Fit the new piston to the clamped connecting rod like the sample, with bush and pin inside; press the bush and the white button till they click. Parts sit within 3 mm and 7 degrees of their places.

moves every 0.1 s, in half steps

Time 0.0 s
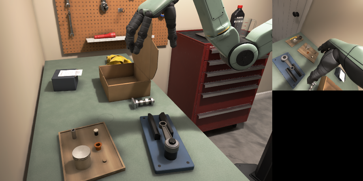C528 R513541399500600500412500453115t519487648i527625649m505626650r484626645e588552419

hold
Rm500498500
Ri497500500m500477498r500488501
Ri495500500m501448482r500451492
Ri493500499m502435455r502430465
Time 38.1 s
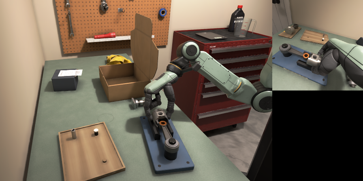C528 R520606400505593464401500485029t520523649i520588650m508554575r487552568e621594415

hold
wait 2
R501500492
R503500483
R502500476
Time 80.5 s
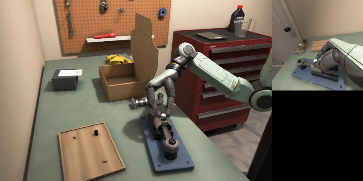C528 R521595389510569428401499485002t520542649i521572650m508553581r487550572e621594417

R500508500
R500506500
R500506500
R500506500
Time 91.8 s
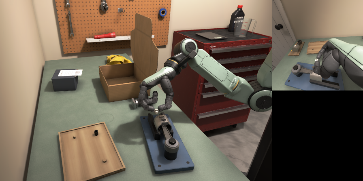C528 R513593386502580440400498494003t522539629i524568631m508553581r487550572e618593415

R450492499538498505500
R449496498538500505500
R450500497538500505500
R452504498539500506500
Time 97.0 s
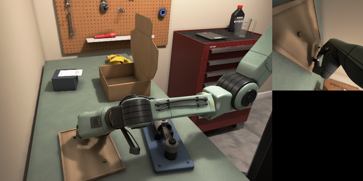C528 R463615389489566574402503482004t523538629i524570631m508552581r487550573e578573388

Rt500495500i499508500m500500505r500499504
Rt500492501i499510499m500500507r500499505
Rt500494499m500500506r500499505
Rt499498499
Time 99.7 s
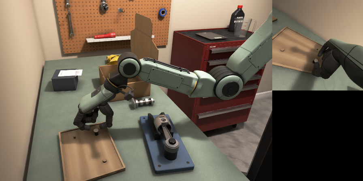C528 R463614390500600500401500485015t522532628i523580630m508552589r487548580e576575407

R500500500
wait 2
R500506500t500503500i500497500
R498512501t500505500i500495500
hold
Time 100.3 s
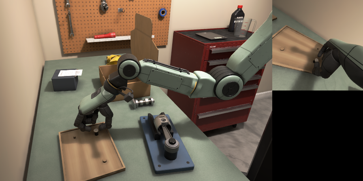C528 R463616390500600500401500485010t522535629i523577630m508552589r487548580e576575407

R500502500498500501500i500495500
Rt500502500i500495500
hold
Rt500502500i500495500
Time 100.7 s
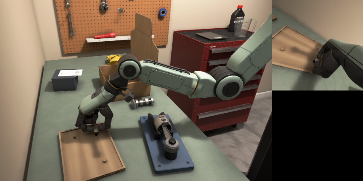C528 R463616390500600500401500485005t522538629i524572631m508552589r487548580e576576407

Rt500503500i500495500
hold
Rt500499500i500500499
Rt500501498i500498498m500500498r500500498
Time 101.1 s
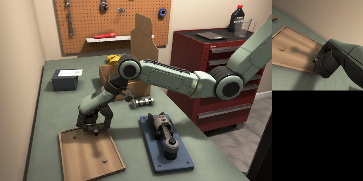C528 R463616390500600500401499485002t522539629i524569630m508552589r487548580e576576407

Rm500500496r500500496
Rt501503499i501496499
Rm500500496r500500496
Rm500500496r500500497
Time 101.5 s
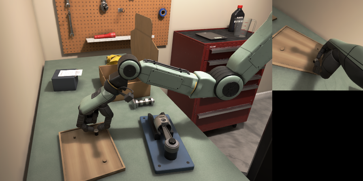C528 R463616390500600500401499485002t522539628i525567630m508552585r487548575e576576407

Rt500504499i500497499m500500496r500500497
R500498500m500500496r500501497
R500492500m500500497r500501497
R500484500m500501497
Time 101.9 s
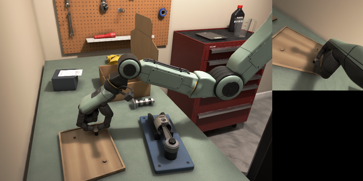C528 R463615390499600500401499485002t522539629i525568630m508552580r487549571e576576407

R500480500r500501498
R500480500
R500488500
hold
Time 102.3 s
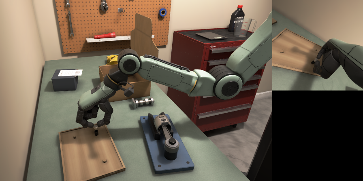C528 R463611390500600500401499485002t522539629i525568630m508553578r487550570e575575407

hold
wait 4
R512484499500500507500
R526468498499500516500
R548466497498500524500
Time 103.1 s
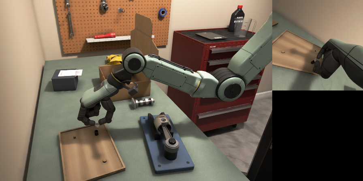C528 R465608390494600499401494485002t522539629i525568630m508553578r487550570e579578407

R562466497497500527500
R576462496497500527500
R586456496497500522500
R595454498498500514500
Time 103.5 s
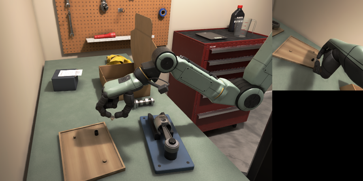C528 R480599389474597497405474485002t522539629i525568630m508553578r487550570e600589408

R601454496499500506500
R602462495498500497500
R604476496498500487500
R599494497501500477500
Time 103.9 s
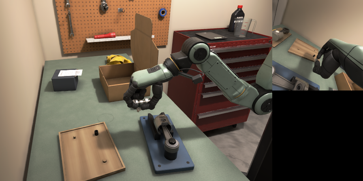C528 R503591388474597496404474486002t522539629i525568630m508553578r487550570e615593410

R594512496502500472500
R575526497500498473500
R549532499500498480500
R526528501501500487500
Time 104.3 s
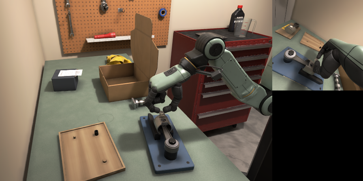C528 R520595388491599497402490485002t522539629i525568630m508553578r487550570e621594410

R510514500
hold
hold
hold
hold
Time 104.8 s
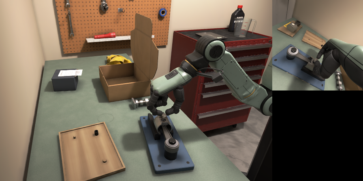C528 R521597388493600497401493485002t522539629i525568630m508553578r487550570e622594410

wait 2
R500504500
R500508500
R500510500
R500510500
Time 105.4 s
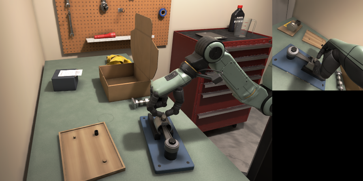C528 R521599388493600497401493485002t522539629i525568630m508553578r487550570e623594410

R500510500
R500508500
R500504500
hold
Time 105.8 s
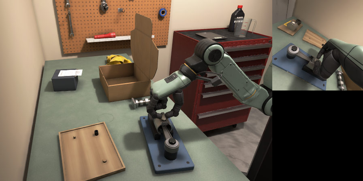C528 R521600388493600497401493485002t522539629i525568630m508553578r487550570e624594410

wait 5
R500500500
R500502500
R499504498
hold
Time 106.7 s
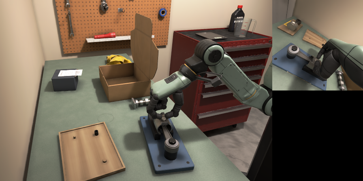C528 R521601388493600497401493485002t522539629i525568631m508553578r487550570e624594410

R500504500
R500504500
R500504500
R500506500
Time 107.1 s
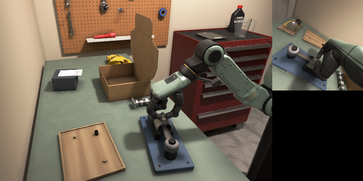C528 R521601388493600497401493485002t522539629i525568630m508553578r487550570e624594411

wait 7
R500502500t501502499
Rt500501500i500499500
Rt500499500i500501500
hold
Rt500498500i500502500
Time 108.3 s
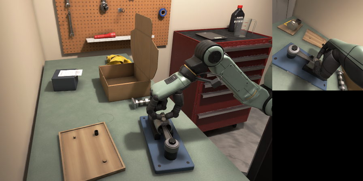C528 R521601388493600497401493485003t522538628i525569630m508553578r487550570e624594411

R500500500
Rt500496500i499504500
Ri499507500m500499504r500499504
Rt500498500m500500507r500499506
Rt500501500m500500507r500499507
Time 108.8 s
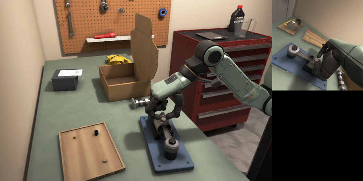C528 R521601388493600497401493485010t522535628i524575630m508552582r487549573e624594411

Rm500500507r500499506
hold
hold
Rr500500501
hold
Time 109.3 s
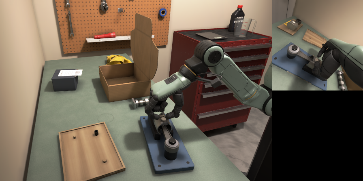C528 R521601388493600497401493485009t522536628i524576630m508552589r487548579e624594411

R500496500m500500501r500500501
R500494500
R499492498
R500490500
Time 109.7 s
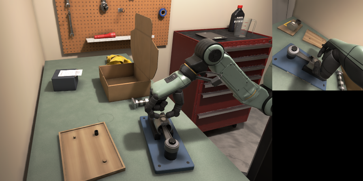C528 R521600388493600497401493486009t522536628i524576630m508552590r487548580e623594410

R500492500
R500496500
hold
hold
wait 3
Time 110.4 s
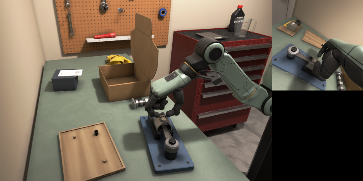C528 R521599388493600497401493485009t522536628i524576630m508552590r487548580e623594410

R502500499502500496500t500503500i500497500
R502500499504500492500t501505500i501495500
R502500499503500490500
R502500499504500492500i500495500
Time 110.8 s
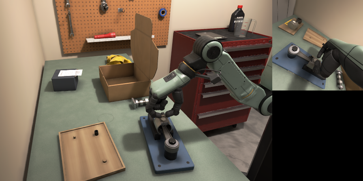C528 R521599388499600499401499485002t522540628i524572631m508552590r487548580e620594410

R502500499i500495500
Ri501495500
Rt500503500i501495500
Rt500504500i501495500
